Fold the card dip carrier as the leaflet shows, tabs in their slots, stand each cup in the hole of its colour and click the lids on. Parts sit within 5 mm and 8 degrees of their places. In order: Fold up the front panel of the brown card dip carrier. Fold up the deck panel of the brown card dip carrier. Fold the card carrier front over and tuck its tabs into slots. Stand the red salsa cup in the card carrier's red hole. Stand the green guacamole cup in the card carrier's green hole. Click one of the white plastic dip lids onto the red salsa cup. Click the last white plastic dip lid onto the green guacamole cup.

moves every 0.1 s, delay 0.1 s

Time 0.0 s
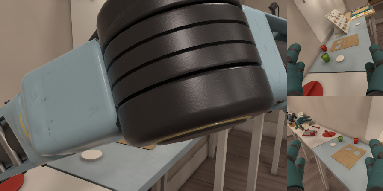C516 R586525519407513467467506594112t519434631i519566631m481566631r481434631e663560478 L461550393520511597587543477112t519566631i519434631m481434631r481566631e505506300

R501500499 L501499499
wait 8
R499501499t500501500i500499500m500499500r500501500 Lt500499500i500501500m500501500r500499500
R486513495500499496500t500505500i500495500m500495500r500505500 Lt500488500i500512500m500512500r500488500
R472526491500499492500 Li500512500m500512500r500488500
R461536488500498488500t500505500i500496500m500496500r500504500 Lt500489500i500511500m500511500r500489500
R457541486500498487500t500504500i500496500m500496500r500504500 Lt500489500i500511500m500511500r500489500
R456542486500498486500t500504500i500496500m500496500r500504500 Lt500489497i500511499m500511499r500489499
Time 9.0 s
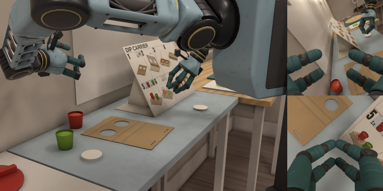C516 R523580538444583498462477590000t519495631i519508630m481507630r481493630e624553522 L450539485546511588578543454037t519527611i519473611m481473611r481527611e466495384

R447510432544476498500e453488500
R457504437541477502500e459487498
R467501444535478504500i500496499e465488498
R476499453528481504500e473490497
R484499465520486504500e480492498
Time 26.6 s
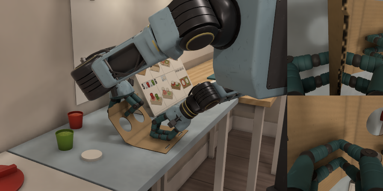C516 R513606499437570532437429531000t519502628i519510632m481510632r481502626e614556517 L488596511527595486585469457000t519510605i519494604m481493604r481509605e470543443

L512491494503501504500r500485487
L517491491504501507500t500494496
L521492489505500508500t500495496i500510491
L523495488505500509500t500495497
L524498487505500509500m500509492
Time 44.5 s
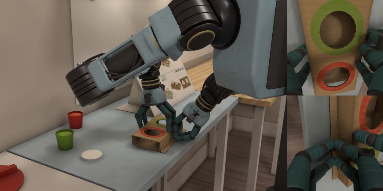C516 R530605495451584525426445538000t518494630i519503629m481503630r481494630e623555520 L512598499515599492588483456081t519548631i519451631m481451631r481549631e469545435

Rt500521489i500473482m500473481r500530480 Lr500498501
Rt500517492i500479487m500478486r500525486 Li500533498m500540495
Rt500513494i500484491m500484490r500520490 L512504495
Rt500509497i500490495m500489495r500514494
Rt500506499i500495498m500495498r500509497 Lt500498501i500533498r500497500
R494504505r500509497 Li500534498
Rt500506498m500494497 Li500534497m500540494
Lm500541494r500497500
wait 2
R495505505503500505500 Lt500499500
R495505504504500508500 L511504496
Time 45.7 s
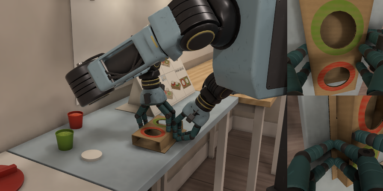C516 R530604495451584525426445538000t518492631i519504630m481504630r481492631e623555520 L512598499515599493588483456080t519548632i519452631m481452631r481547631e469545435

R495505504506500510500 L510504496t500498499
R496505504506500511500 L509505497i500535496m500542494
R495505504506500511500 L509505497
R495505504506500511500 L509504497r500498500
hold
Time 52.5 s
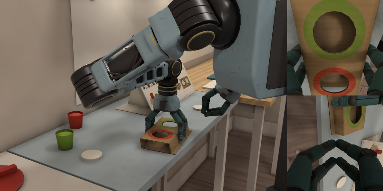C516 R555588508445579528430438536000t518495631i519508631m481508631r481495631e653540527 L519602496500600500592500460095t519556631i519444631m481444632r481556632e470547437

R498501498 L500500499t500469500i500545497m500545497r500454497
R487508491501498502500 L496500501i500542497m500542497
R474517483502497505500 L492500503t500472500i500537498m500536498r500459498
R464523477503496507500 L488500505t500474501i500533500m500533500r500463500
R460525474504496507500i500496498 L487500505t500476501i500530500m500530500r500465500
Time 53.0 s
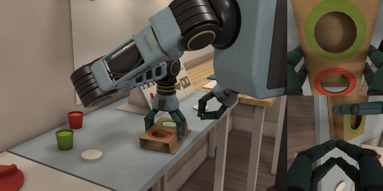C516 R549592504442576528432435533000t518495631i519508631m481508631r481495631e647546526 L517602497500600500592500460092t519556631i519447631m481448632r481556632e470546437

R459525472504496507500r500505498e462528487 L487499505t500477502i500528501m500527501r500468501
R461524473504496507500m500495498e464524486 L488499505t500478501i500526501m500526501r500469501
R472517480503497506500t500502499e475516490 Lt500479501m500525501r500470501
hold
Rr500504498 Li500526501
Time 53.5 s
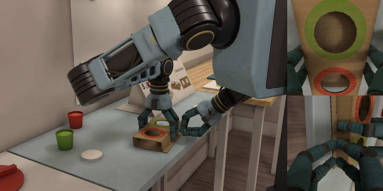C516 R535601495434570529436428527000t518495631i519508631m481508631r481495631e634555521 L512602499500600500592500460093t519556631i519447631m481447632r481556632e469545436

hold
Rm500496498 Lt500480501i500524501m500523501r500472501
Li500523501r500473501
R498501500500500501500 L500500499t500481502m500522502r500474502
R494502502501500502500i500497498m500496498 Lt500482502i500522502m500521502r500475502
R491503504502500504500 Li500520502m500520502r500476502
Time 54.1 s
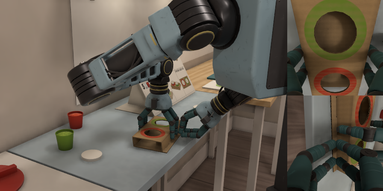C516 R534601495433569529437428527000t518495631i519508631m481508631r481495631e634555521 L512602499500600500592500460093t519556631i519447631m481447632r481556632e469545436

R489503505502500505500
R491504504502500505500 Lt500481502i500523502m500522502r500473502
R495508502 Li500524501m500523501r500472501
R498510500 Lt500480501i500525501m500524501
R500512500 Lt500480502r500471501
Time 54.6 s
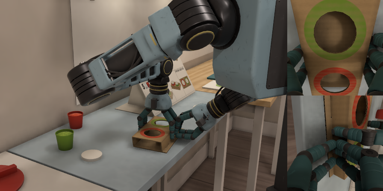C516 R530603496430565530441424526000t518495631i519508630m481508631r481495631e633557519 L512602499500600500592500460093t519556631i519446631m481446632r481556632e469545436

R500510500 Lr500472501
R501508500t500505497i500490496m500490495r500509495 Lt500481502i500524502r500474502
Rt500513493i500477487m500476486r500521487
R500505500t500519487i500465476m500464475r500530477 Li500524501r500473501
Rt500519488 Lt500480501i500526501m500525501r500472501
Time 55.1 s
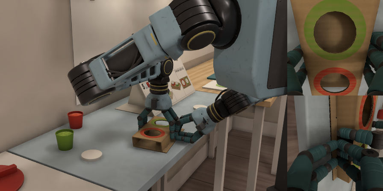C516 R530605496429564530441423526000t518499628i519509630m481509631r481499629e634557518 L512602499499600500592501460093t519556631i519446631m481446632r481556632e469545436

Rm500464475
Rt500519487i500464474m500463472r500530476
R499504500t500521486i500462472m500461471r500532474 L501499500499500498500
R499505500 L501498500499500497500t500481502i500524502m500523502r500474502
R499506500m500461470 L501497500498500496500
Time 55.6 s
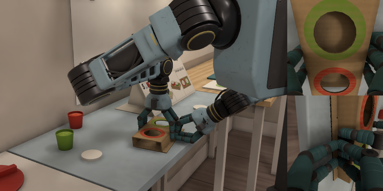C516 R531606496430565530441424526000t518500628i519509630m481509631r481500628e633557519 L512602499501600499592499460093t519555631i519446631m481446632r481556632e469545436

R499507500 L501496500498500495500
L500496500498500495500t500481501i500526501m500525501r500473501
L500497500498500494500t500478501i500530500m500530500r500469500
L500498500498500495500t500482501r500473501
Rm500460470 L500498500498500495500t500485501i500526501m500526501r500477501
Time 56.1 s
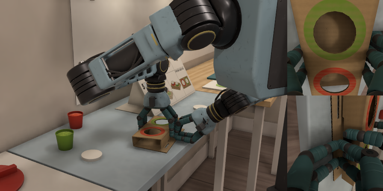C516 R531606496430565530440424526000t518501628i519509631m481509631r481501628e633557519 L513601499508600497592492461090t519552631i519445631m481445632r481553632e468544436

Lt500487501i500522501m500522501r500482501
L501499499499500498500t500489501i500519502m500519502r500485501
L501500499t500491501i500517502m500517502r500487501
Lt500492501i500516502m500516502r500489501
Lt500492501i500515502m500515502r500490501
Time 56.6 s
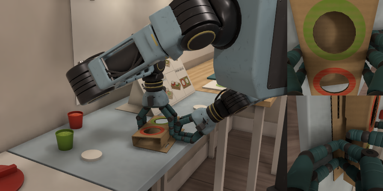C516 R531606496430565530440424526000t518501628i519509631m481510631r481501628e633557519 L513600499510599495591489461092t519553631i519444631m481445631r481554632e468544436

Li500514502m500514502
Li500515502m500515502
Lr500488501
Lt500492501i500514502m500514502r500490501
L502501499500500501500t500493501i500512502m500512502r500492501
L503502499501500502500t500497501i500506501m500506501r500496501
L503502498t500499500i500501500m500501500r500499500
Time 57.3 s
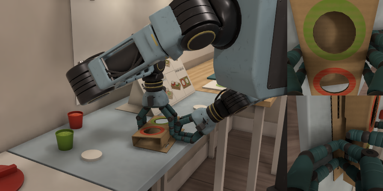C516 R531606496430565530440424526000t518501628i519509631m481510631r481501628e633557519 L513600499510599495591489461093t519554631i519444631m481444631r481554632e468544436

L503502498501500503500t500499500i500501500m500501500r500499500
L503502498501500503500t500499500r500499500
L503502498501501503500i500502501m500502501r500500501
L504501498501500503500m500503501
L503501498501500502500i500504501m500504501
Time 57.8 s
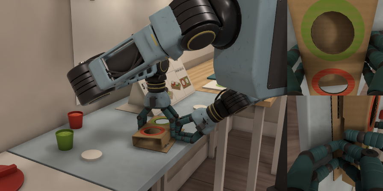C516 R531606496430565530440424526000t518501628i519509631m481509631r481501628e633557519 L513601499506600497592493460098t519554631i519440630m481440630r481555632e469545436

Li500506502m500506502r500499500
Li500507502m500507502
Li500508502m500508502
Li500509502m500509502
Li500510502m500510502
Li500511503m500511503
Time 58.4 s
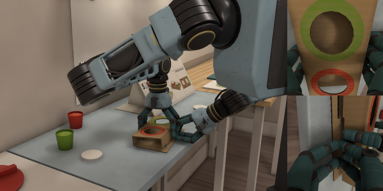C516 R531606496430565530440424526000t518501628i519509631m481509631r481501628e633557519 L514601499505600498592495461098t519554631i519440630m481440630r481554632e469545436

Lt500501500m500511503
Li500511503m500511503
Lm500511502
Lt500499500i500511502m500511502r500498500
hold
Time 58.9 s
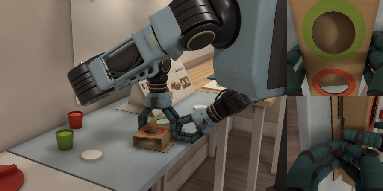C516 R531606496430565530440424526000t518501628i519509631m481509631r481501628e633557519 L513601499504600498592495461096t519555631i519442631m481443631r481555632e469545436

R500505500t501519487i500462472m500461471r500530475 L503501498t500495501i500513502m500512502r500494501
R501499500t501518488i500463474m500462472r500529477 Lt500485501i500525502m500525502r500478501
R504493499t501517489i500464475m500463474r500528478 Lt500475501i500539500m500539500r500463499
R505489498500500500500t500517489i500465476r500528479 Lt500476500i500539499m500539499
R507487496499500498500i500466477m500464475r500528479e501494506 Lt500481501i500532501m500532501r500470500
R510491495499500496500m500464476 Lt500486501i500524502m500523502r500479501
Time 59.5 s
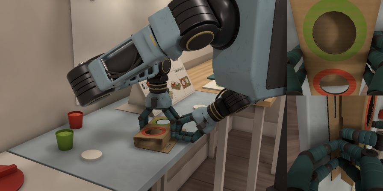C516 R532604496430565530440424526000t519500628i519509631m481509631r481500629e634557519 L514601498505600498592495461090t519552631i519445631m481445631r481552632e469545436

R511497494498500496500t500517489m500465476r500528479 Lt500491501i500517502m500516502r500485501
R509502495499500497500r500527479 Lt500494501i500512502m500512502r500490501
R507506496499500498500i500467478r500527480 Lt500496501i500508501m500508501r500493501
R504509498 Lt500496501i500506501m500506501r500495501
R501509500500500499500t500514491i500471482m500469480r500523483 Lr500493501
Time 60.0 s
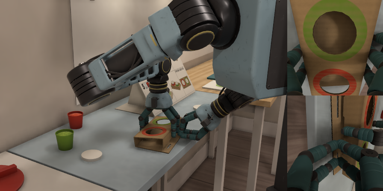C516 R535603494433569529437428527000t518499628i519509631m481509631r481500629e635556520 L514601498505600498592494461094t519554631i519444631m481444631r481554631e469545436

R497507501t500508495i500480489m500478488r500515490 Lt500491501i500512502m500512502r500487502
R494503503t500501499i500490495m500488494r500505496 Lt500488501i500517502m500517502r500483502
R492501503t500497501i500498499m500496498r500498500 Lt500487501i500519502m500519502r500481502
R491500504 Lt500489501i500518502m500518502r500483501
R491500504 Lt500491501i500514502m500514502r500487501
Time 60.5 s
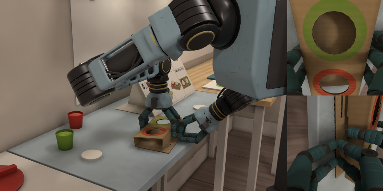C516 R533605495434569529436428527000t518497629i519509631m481509631r481497629e633557519 L514601498505600498592495461092t519553631i519444631m481444631r481554632e469545436

R491501504t500503498i500490495m500489494r500508496 Lt500494501i500511502m500510502r500491501
R490501505t500502499i500493497m500492496r500505498 Lt500496502i500508502m500507502r500494502
R490501505i500493497m500492497r500506498 Lt500498501i500506501m500506501r500496501
Rt500503500 Li500507502r500496501
Ri500493498m500492497 Lt500493501i500517503m500517503r500490502
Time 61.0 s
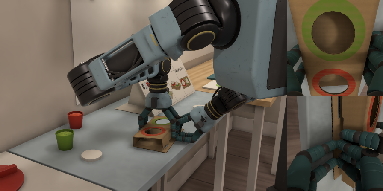C516 R530605496434570528436428527000t518496629i519508630m481508631r481496629e631556520 L514601498504600498592495461096t519553632i519440630m481441630r481553632e469545436

R496501502r500507498 L503501499500501500500t500486501i500530503m500530503r500479501
Rm500492497 Lt500483500i500538501m500537501r500473500
Rt500504499 Li500537501m500536501r500475500
Ri500492497m500491497r500508498 Lt500488500i500529502m500529502r500480500
Rm500491496 Lt500493501i500523503m500522503r500487501
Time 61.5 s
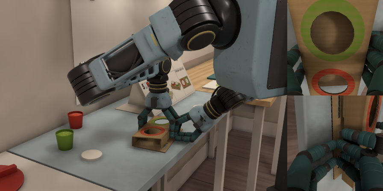C516 R530605497434570528436428527000t518496630i519508631m481508631r481496630e631556520 L513601499504600498592496461092t519549631i519441630m481441630r481549632e469545436

Lt500496501i500517503m500517503r500492501
L504501498500501500500t500498501i500508502m500508502r500496501
L503501498501501501500t500501500i500499500m500499500r500501500
L503502498501501502500i500499500m500499500
L503502499501500502500r500501500
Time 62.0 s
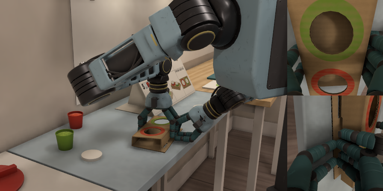C516 R530605497434570529436428527000t518496630i519508631m481508631r481497630e631556520 L514601498503600499592497460097t519551632i519437629m481437630r481551632e469545436

Rr500507497 L503502499501500503500t500501500i500502501m500502501
L503502499502500503500
Li500504502
L503501499501501501500i500505502m500505502
Li500507503m500506502
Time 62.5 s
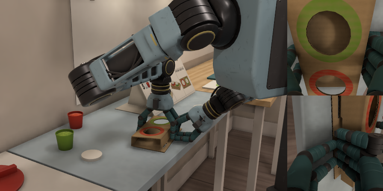C516 R529605497434569529436428527000t518496630i519508631m481508631r481497630e631556520 L514602498499600500592501461102t519551632i519434629m481434629r481552632e469545436

Lm500507503
Li500508503m500508503
Li500509503m500508503
L503500499i500510503m500509503
L503498499498500496500
L503496499497500493500i500510503m500509503
L503495499495501490500i500511503m500510503
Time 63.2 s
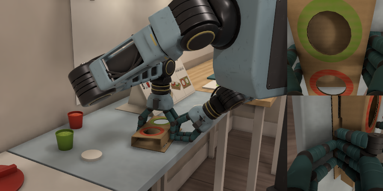C516 R529605497434569529436428527000t518496630i519508631m481508631r481497630e631556520 L514602498500600500592500461100t519552632i519435630m481436630r481552632e469545436

L503494499495501490500t500501500i500508503m500507503r500503499
L503496499497501492500t500494500i500515504m500514504r500493500e497496500
Lt500485500i500528504m500527504r500479500
Lt500477499i500541503m500541503r500466498
Lt500479499i500543502m500542502r500467497
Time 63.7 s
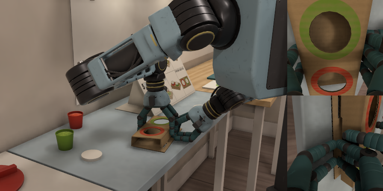C516 R529605497434570529436428527000t518496630i519508631m481509631r481497630e631557520 L513600499510599496591489461094t519547631i519437630m481438631r481548632e468544436

Lt500482500i500539503m500538503r500471498
Lt500488501i500532504m500531504r500479500
Lt500492501i500524504m500524504r500487501
Lt500495501i500520504m500519504r500491501
L504501498500500500500t500494500i500521504m500520504r500489501
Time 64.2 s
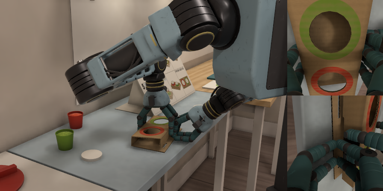C516 R529605497434570529436428527000t518496630i519508631m481509631r481497630e631557520 L513600499510599496591489461093t519547632i519437630m481438631r481548632e468544436

L504502498501500502500t500487500i500531504m500530504r500479500
L504503498501501503500t500481499i500539503m500539503r500470498
L504503498501501503500t500480499i500541502m500541502r500468497
L504503498501501503500i500539503m500539503r500471498
L504502498502500503500t500485500i500534503m500534503r500476499
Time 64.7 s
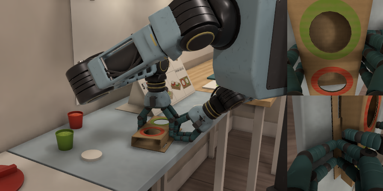C516 R529605497434570528436428527000t518496630i519508631m481509631r481497630e631557520 L513601499506600497592493461092t519546631i519438631m481438631r481547632e468544436

Lt500490501i500528504m500527504r500482500
L504501498t500493500i500523504m500523503r500487500
Lt500494501i500520504m500520504r500490501
Lt500491500i500523504m500523504r500486500
Lt500489500i500526504m500525504r500483500
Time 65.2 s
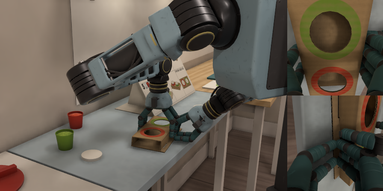C516 R529605497434570528436428527000t518496630i519508631m481509631r481497630e631557520 L514601498503600499592496461094t519548632i519438630m481438631r481549632e468544436

Lt500483500i500534504m500534504r500474499
Li500535503m500535503r500473499
L503501499500501500500t500485500i500533503m500533503r500476499
Lt500487500i500530504m500530504r500479500
L502501499500501501500t500488500i500528504m500528504r500481500
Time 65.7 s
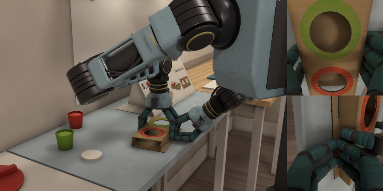C516 R529605497434570528436428527000t518496630i519508631m481509631r481497630e631557520 L514601498503600499592497461092t519547632i519438631m481439631r481548632e469544436

L502501499t500489500i500527504m500526504r500482500
L502502499501500502500i500526504m500525504r500483500
Lt500490501i500525504m500524504
L502503499501501502500i500524504r500484501
L502504499501501502500i500523504m500523504
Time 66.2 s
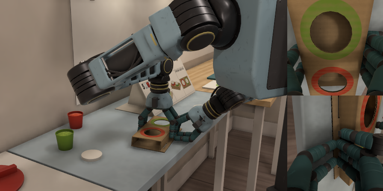C516 R529605497434570529436428527000t518496630i519508631m481509631r481497630e631557520 L513601499501600499592499461093t519548631i519438631m481439631r481548632e469544437

L502504499501501503500t500488501i500525504m500525504r500482501
Lt500485500i500529503m500529503r500477499
L502504499t500483500i500532503m500531503r500474499
Lm500532503
Lt500485500i500531503m500530503r500476499
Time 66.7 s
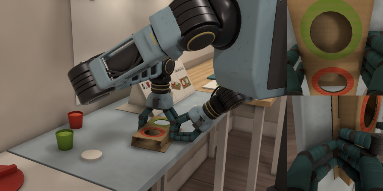C516 R529605497434570529436428527000t518497630i519508631m481509631r481497630e631557520 L513601499499600500592501460092t519548631i519439631m481439631r481548632e469545437

Lt500486500i500528503m500527503r500478499
Lt500488500i500526503m500526503r500480500
Lt500492500i500518503m500517503r500487500
Lt500497500i500505501m500505501r500496500
L502503499501500501500t500501500i500499500m500499500r500501500
hold
L501502500
hold
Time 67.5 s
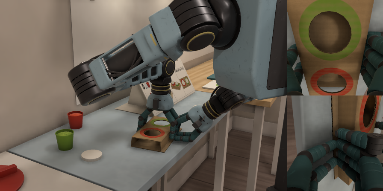C516 R529605497434569529436428527000t518497630i519508631m481509631r481497630e631557520 L513602499498600501592502461098t519549631i519435630m481436630r481550632e469545437

hold
L502501499500500501500i500503501m500504501
Lt500499501i500504502m500504502
Lm500505502
Li500505502
Lt500498500i500506502m500506502
Lr500499501
Li500507502m500507502
Lt499500500i500506502m500506502r500501500
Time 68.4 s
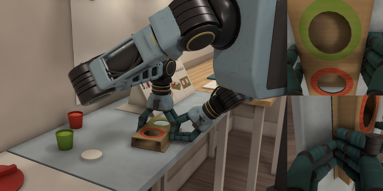C516 R529605497434569529436428527000t518497630i519508631m481509631r481497630e631557520 L513602499497600501592503461096t519549631i519436630m481437631r481550632e469545437

L501501500t500495500i500513503m500512503r500493500
L500501500t500485500i500526505m500525505r500478499
L499501500t500476498i500539503m500539503r500465496
Li500539503r500465496
L500501500501501500500t500480499i500533503m500533503r500469497
L500501500501501501500t500483500i500527504m500526504r500474499
L500502500t500486500i500521504m500521504r500479500
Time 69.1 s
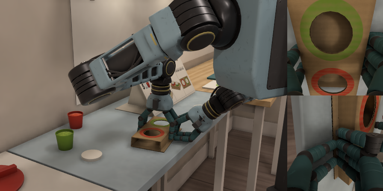C516 R529605497434569529436428527000t518497630i519508631m481509631r481497630e631557520 L513602499497600501592503460093t519549631i519439631m481440631r481549632e469545437

L500502500501500501500t500488501i500517504m500517504r500482500
L500503499501500502500t500489500i500516503m500515503r500484500
Li500515503m500514503r500485500
Lt500489501i500516504m500516504r500483501
Li500515504m500515504r500484501
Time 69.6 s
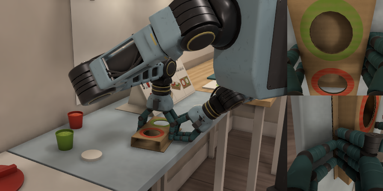C516 R529605497434569529436428527000t518497630i519508631m481509631r481497630e630557520 L513603499496600502592505460094t519549631i519438631m481439631r481550631e469545437

Lt500490501i500514503m500513503r500486501
L500503500m500514503r500485501
Lt500486500i500520503m500519503r500480500
Lt500485501i500521504m500520504r500478500
Li500520504r500479500
Lt500490502i500516504m500515504r500485502
Lt500499502i500507503m500507503r500498503
Lt500509502i500499501m500499501r500510501
Lt500513500i500495500m500495499r500515499
L501503499
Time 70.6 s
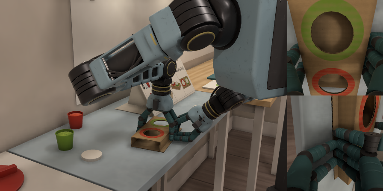C516 R529605497434569529436428527000t518497630i519508631m481509631r481497630e630557520 L513603499495600502592505460105t519557633i519436631m481437632r481558633e469545437

Lt500509498
Lt500505499m500499500
Ri500493496m500491496r500506497
R501501499 L501498499
R504500498i500492496 L501489499
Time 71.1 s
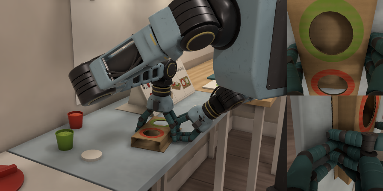C516 R529605497434569529436428527000t518497630i519509631m481509631r481497630e631557520 L513603499495600502592505460112t519566631i519432631m481433631r481565631e469545437

R508498496m500490496r500507497 L501479499i500502501
R513494495499500498500t500504499i500491497e507495504 L501468499i500502500
R518489494498500497500t500505498i500490496m500488495r500509496e509492507 L501461499499500499500i500501500
R524482498497500495500i500488495m500487494r500510495 L501454500498500497500
R529476504497500493500 L500453500498500496500
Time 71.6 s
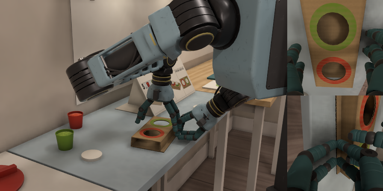C516 R534602496436572527434430529000t518497630i519508631m481508631r481497630e634555521 L513591499496600502592504460112t519566631i519434631m481434631r481565631e468542438

R535471517497500493500t500500499i500494497m500493497r500504498 L500465500498500496500
R539469529498500494500t500495500i500500499m500500499r500496500
R542468538498500495500t500480501i500516500m500516500r500479501e547459516
R540470540498500496500t500480501i500517501m500517500r500479501e548457511
R528478529
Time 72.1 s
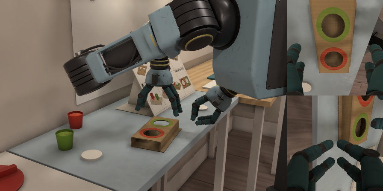C516 R550590507442578524429437531021t518481631i519518631m481518631r481483631e650542528 L513582499500600500592500460112t519566631i519434631m481434631r481565631e467539439

Ri500507500
hold
hold
hold
L498499500501502501500t500499500i500501500m500501500r500499500
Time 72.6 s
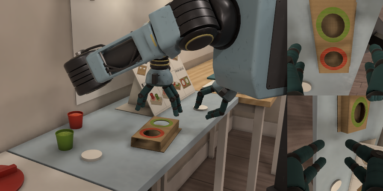C516 R553588511443579524428438531034t518475631i519525631m481526631r481475631e654537528 L513582499500600500592500460112t519566631i519434631m481434631r481565631e467539439

L485497504505511503500t500488500i500512500m500512500r500488500
L470496508510521506500m500512500
L459495511513529508500t500489500i500511500m500511500r500489500
L454494511514532511500t500490499i500510499m500511499r500490499
L453494512513533513500t500497501i500505501m500505501r500495501
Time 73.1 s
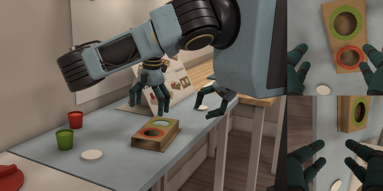C516 R553588511443579524428438531034t518475631i519525631m481526631r481475631e654537528 L501581502494599513576513437087t519552631i519448632m481448631r481552632e462534432

L453494512513533514500t500486500i500521500m500522500r500479500
L452494513510534516500t500497500i500504500m500505500r500496500
L449495514508535517500t500486499i500521499m500521499r500479499
L446496516503536518500t500503499i500494499m500494499r500506499
L444498516497537517500e496486494
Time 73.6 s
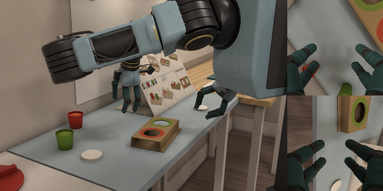C516 R553588511443579524428438531034t518475631i519525631m481526631r481475631e654537528 L480579508484594531533535412058t519539631i519465632m481465632r481535632e458527421

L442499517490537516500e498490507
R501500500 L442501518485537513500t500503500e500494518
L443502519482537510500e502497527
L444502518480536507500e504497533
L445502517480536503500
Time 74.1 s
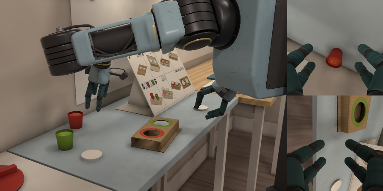C516 R553588511443579524428438531034t518475631i519525631m481526631r481475631e654537528 L455580515482596521478517404076t519546631i519454631m481454631r481546631e458524427

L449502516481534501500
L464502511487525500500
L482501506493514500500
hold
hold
